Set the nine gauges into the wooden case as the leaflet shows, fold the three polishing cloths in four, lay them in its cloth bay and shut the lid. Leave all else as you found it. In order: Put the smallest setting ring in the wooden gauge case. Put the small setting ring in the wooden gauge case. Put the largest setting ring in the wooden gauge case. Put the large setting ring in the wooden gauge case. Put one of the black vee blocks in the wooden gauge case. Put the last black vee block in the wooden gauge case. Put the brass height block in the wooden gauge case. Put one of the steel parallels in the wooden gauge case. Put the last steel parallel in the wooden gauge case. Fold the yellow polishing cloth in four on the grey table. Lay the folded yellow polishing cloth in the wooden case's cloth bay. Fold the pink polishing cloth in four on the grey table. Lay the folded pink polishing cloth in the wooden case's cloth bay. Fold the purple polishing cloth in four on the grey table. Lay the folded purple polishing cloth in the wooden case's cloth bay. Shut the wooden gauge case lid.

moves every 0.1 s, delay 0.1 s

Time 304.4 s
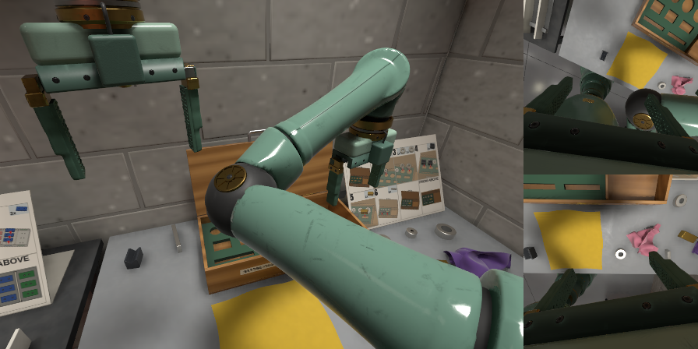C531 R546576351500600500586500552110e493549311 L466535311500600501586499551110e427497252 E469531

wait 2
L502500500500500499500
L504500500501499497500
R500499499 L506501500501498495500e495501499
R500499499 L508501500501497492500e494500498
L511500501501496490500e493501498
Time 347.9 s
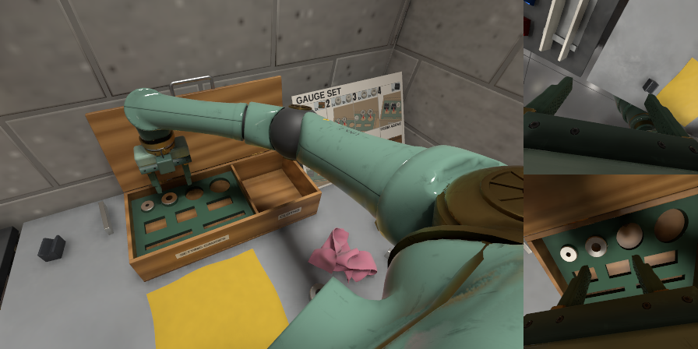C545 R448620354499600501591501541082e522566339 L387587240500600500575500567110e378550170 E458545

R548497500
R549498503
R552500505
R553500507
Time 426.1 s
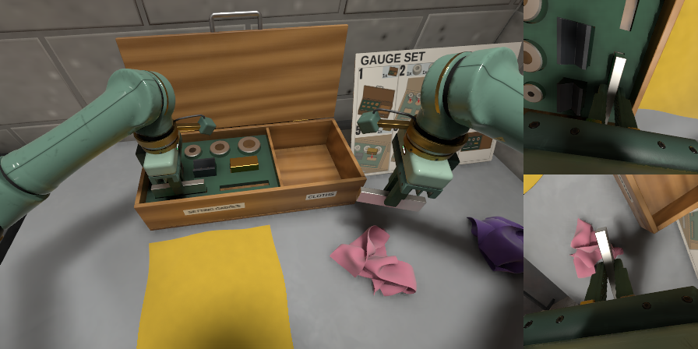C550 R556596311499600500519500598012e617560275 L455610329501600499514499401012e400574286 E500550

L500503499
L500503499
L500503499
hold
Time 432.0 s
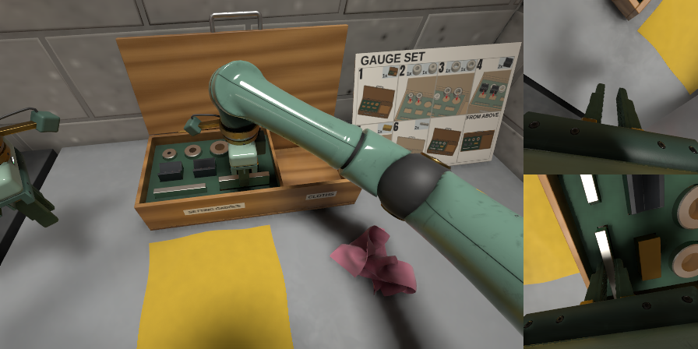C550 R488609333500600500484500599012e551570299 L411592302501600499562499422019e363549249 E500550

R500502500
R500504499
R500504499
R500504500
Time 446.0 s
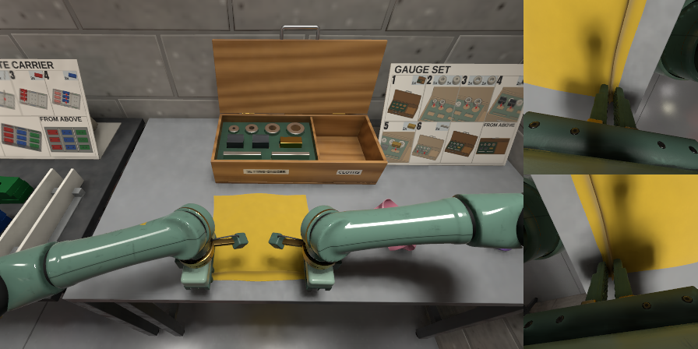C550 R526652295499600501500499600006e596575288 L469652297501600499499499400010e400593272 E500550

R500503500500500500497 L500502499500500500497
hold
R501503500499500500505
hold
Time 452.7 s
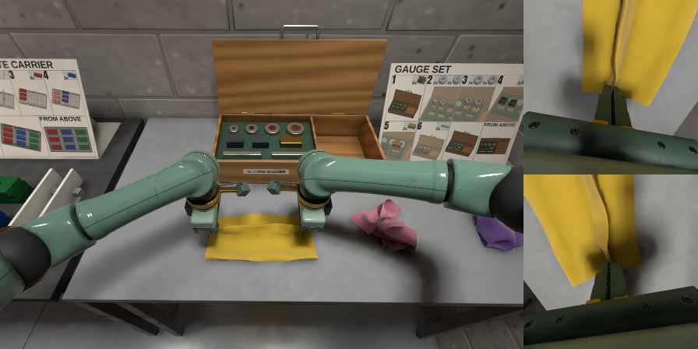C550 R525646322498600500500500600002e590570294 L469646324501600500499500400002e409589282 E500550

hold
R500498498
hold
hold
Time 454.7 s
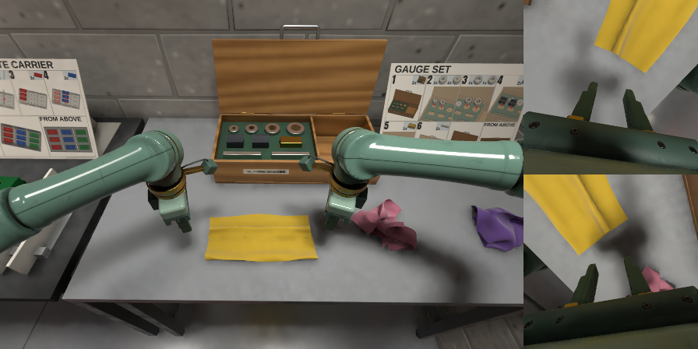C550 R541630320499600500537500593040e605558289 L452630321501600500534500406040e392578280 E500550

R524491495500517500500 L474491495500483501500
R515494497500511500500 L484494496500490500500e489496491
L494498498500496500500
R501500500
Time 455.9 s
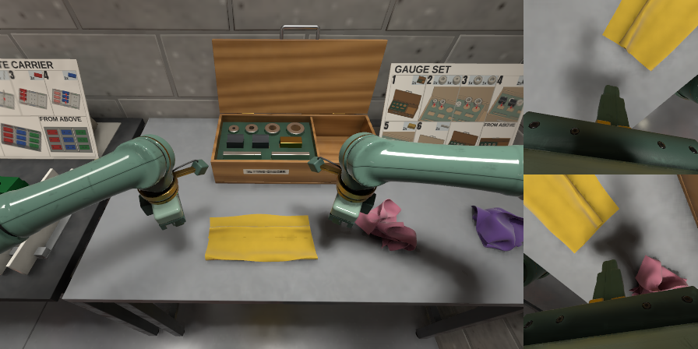C550 R539632320502600507537493593000e604560289 L454633321498600507535507406000e393581279 E500550

R473515503508486498500 L528514504508515501500
R473515503507486498500 L528515504508515501500
R473515503507485498500 L528515504507514502500
R475514503507486498500 L527514504507514502500
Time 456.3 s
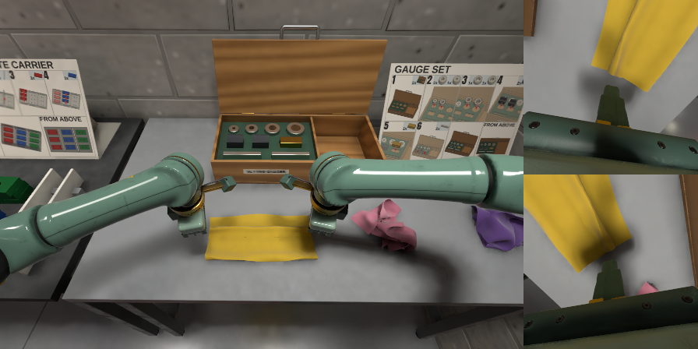C550 R528639321502598518516482597000e595566293 L466639323499598518514518403000e402587280 E500550

R478514503507486498500 L524514504508514501500
R482514502506489499500 L518514502506511501500
R488514501504494500500 L512514501503506500500
R494513500 L507512501
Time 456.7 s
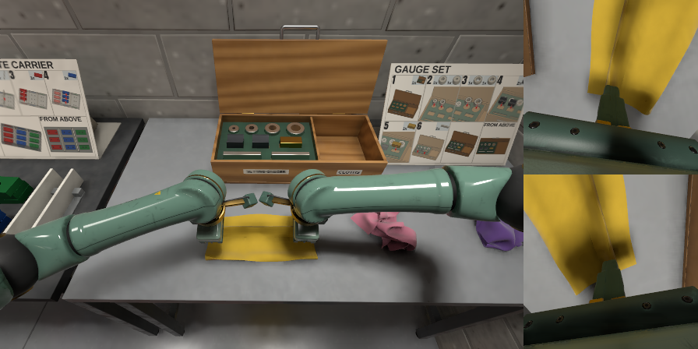C550 R520645322500597526501474597000e589571294 L474645325500597525499525403000e408591280 E500550

R498513500 L503513500501500500500
R499512500500500500500 L501512499
R500510499 L500510499
R501507499 L500507500
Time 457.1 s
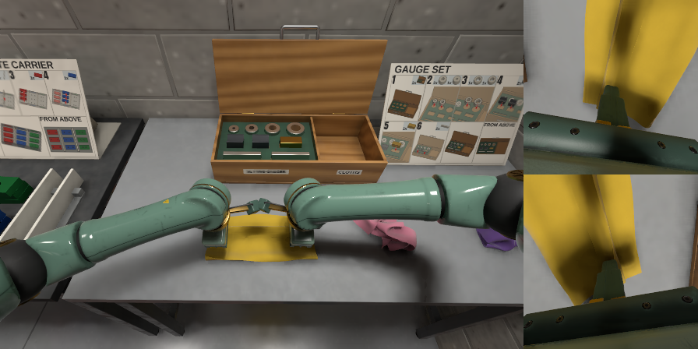C550 R520650322500597526501474597000e587574293 L475650325500597526499526403000e409593279 E500550

hold
hold
R500500500
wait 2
R500501500
R500501502 L499501501
R500500505 L499501505
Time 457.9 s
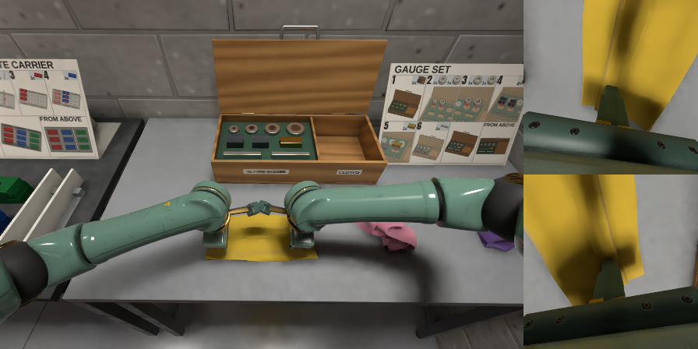C550 R520651323500597526501474597000e587574293 L475651325500596526499526404000e409593279 E500550

R500500508 L500501508
R500501510 L500501510
R500500510 L500501510
R500500509 L499501509
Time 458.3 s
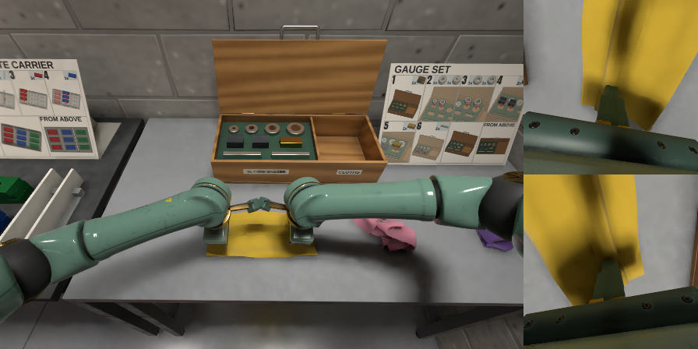C550 R520651326500597526501474597000e586574294 L475651329500597526499526403000e411593280 E500550

R500500509 L499501509
R500500509 L499501509
R500500507 L500501507
R500500503 L500501504
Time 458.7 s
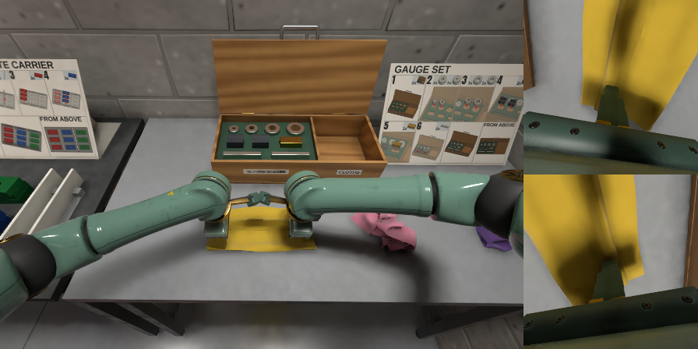C550 R520651330500597526501474597000e585574294 L475651332500597526499526403000e412592281 E500550

hold
hold
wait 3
R501501501
hold
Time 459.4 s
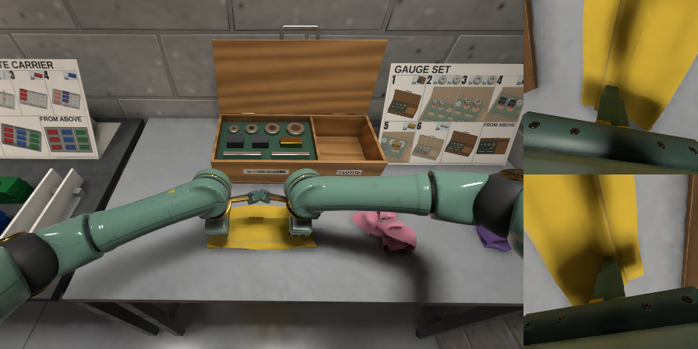C550 R520651330500597526501474597000e585574294 L475651332500597526499526403000e412592281 E500550

hold
hold
R500495500 L500496500
R500490499499500500514 L499491499499500500514
R500492496494500500513 L499492497493500500513
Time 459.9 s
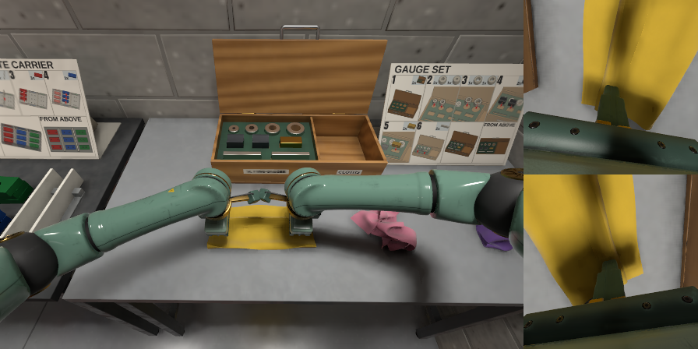C550 R520649330500597525501475597000e586573294 L475649332500597526499526403009e411592281 E500550

R500498493488500500500 L499497493487500500500
R500501492484500501500 L499501492484500500500
R501501492484500501500 L498502492485500500500
R501503494490500500500 L499503494490500500500
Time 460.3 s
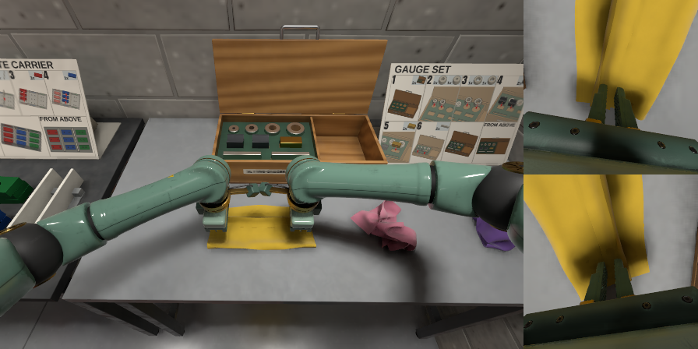C550 R520649327500600506501494600013e584571296 L474649329500600506499506400013e414589285 E500550

R500506497 L500505497
R499508499 L500507499
R500507500 L500507500
R501504500
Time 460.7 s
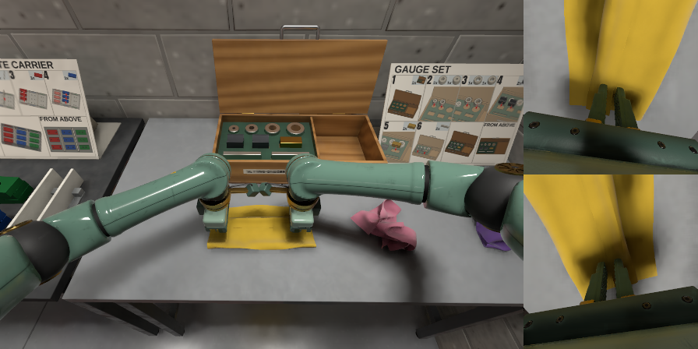C550 R520652326500600503501497600013e583572296 L474651329500600502499502400013e415590285 E500550

L500502499
hold
hold
R501502500501500500500 L500502500501500500500
R500502501502500500506 L500502500503500500506
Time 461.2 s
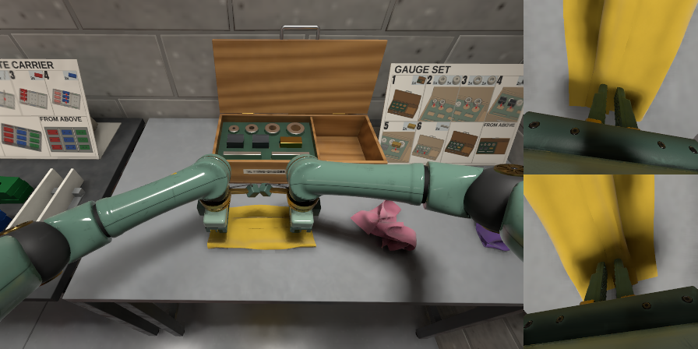C550 R520652327500600503501497600013e583573296 L474651329500600503499503400013e415590285 E500550

R501502502502500500500 L500502501
R501502503501500500507 L500502503501500500511
R501502504 L499503504
R501502504500500500506 L499503504500500500506
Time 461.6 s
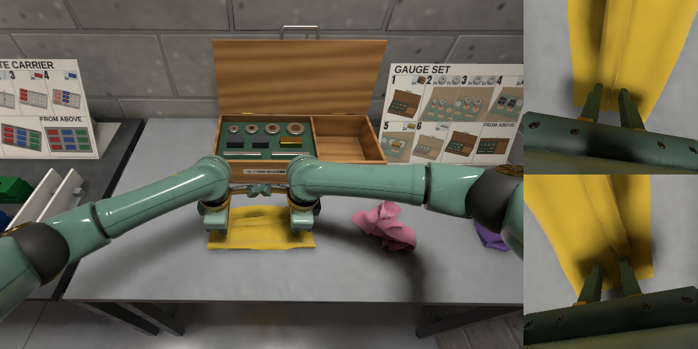C550 R520652328500600505501495600025e583573296 L474651330500600505499505400026e415590285 E500550

R501502504 L499503504
R501502504500500500506 L499503504500500500506
R501502505 L499503504
R500502505500500499507 L500503504500500500506
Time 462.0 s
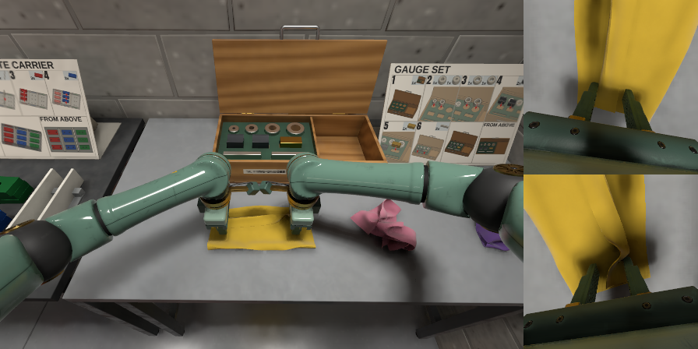C550 R520652329499600504501496600038e582573296 L474651331500600504498504400038e416590286 E500550

R500502505 L500503505
R500502504501500500506 L500503505500500500506
R501502505 L499502505
R501502505500501500506 L499503504501500501506
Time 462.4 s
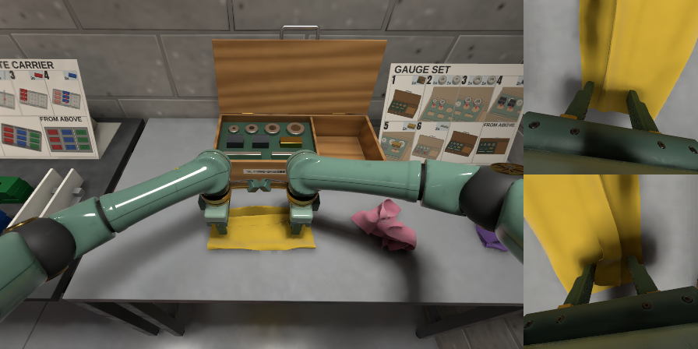C550 R520652331500600504501496600051e581572296 L474651333500600503498503400050e417589286 E500550

R500502505 L499502505
R500502504501500500506 L499502505501499500506
R501502505 L500502505
R501502504 L500503504501500500500
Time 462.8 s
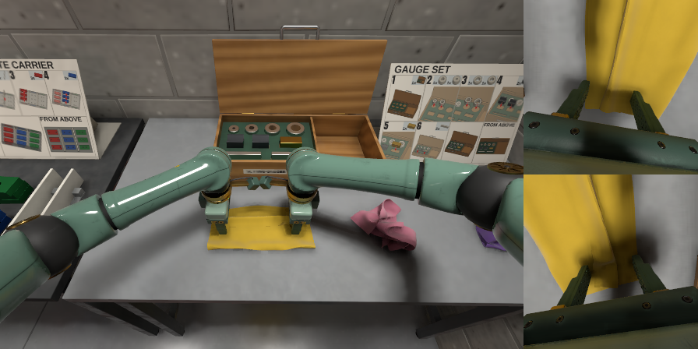C550 R520652332500600503501497600063e580572297 L474651334500600503499503400063e418589287 E500550

hold
hold
hold
R501493501 L500493501
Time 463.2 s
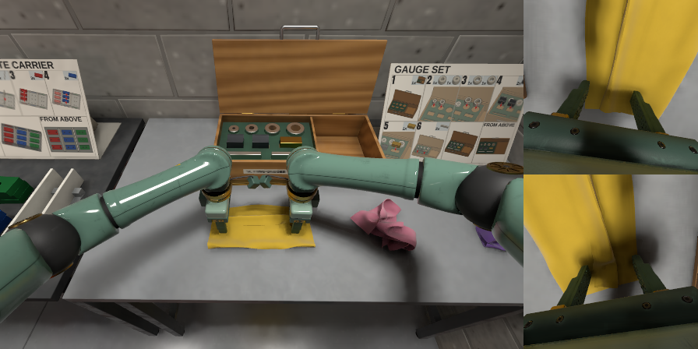C550 R520652333500600503501497600063e580573297 L474651335500600503499503400063e418589287 E500550

R501484500501500500490 L499485499501500500469
R502486490500500500469 L498486489
R503494478 L497493477
R505499473 L497498470
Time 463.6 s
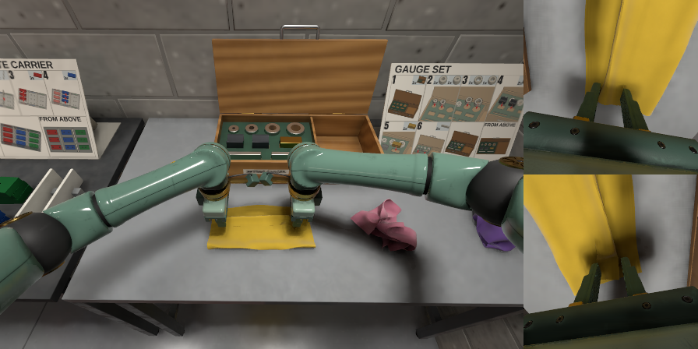C550 R521647328500600503501497600032e584570296 L473647330500600504499504400032e414588286 E500550

R505499472 L497500470
R506499473 L497500470
R505501474 L497501472
R503508483 L498508482
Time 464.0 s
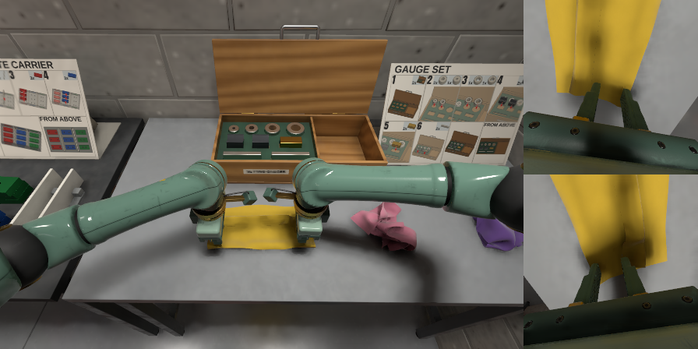C550 R524647316500600504501496600032e590570294 L472647317500600504499504400032e408589282 E500550

R501515493 L499514493
R500514500 L500514500
R500509501 L500509501
R500504499
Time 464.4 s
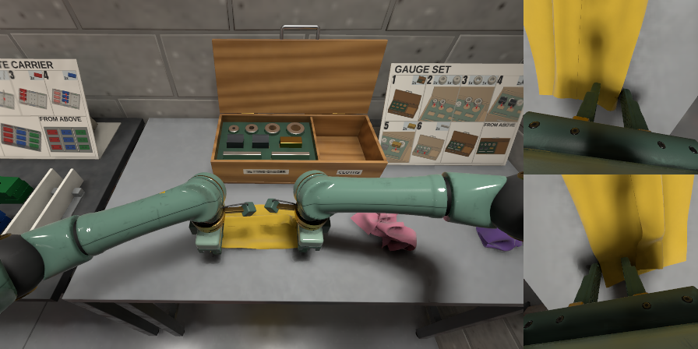C550 R524652316500600503501497600032e589573292 L472652317500600504499504400032e408591280 E500550

L500502499
hold
L500502499
R500502499500500500494 L500502499499500500494
hold
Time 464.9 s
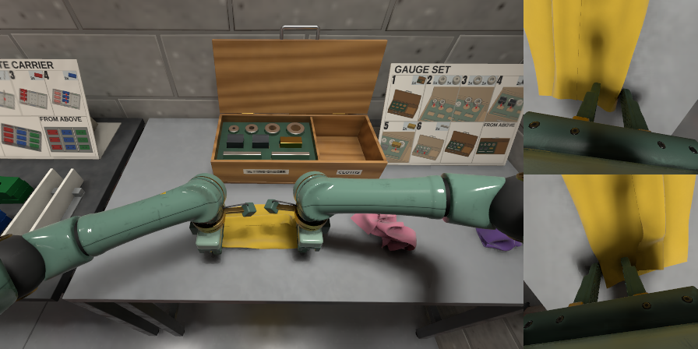C550 R524652316500600504501496600031e589573293 L472652317500600504499504400032e408591280 E500550

hold
hold
R501502500499500500494 L500502499500500500494
hold
